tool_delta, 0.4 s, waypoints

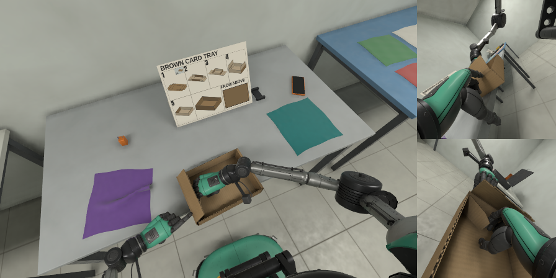R -49 779 201, -27 96 -7, -92 -28 -28, 28, tips 16 27 123, 21 70 125, 4 69 125, -12 70 122, -27 72 109. L -139 771 98, 44 79 42, -69 60 -41, 76, tips 15 12 123, 15 -114 120, 6 -44 74, -10 -40 66, -21 -39 59. Base. Camera 1601, -3 86 51, 100 4 0

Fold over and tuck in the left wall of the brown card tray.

R499492521500500499522t490478501i500500501m500501500r500500500l500500500 L498506507496501500485t500500500i501523507m500500500r500500500l500500499 B500500500
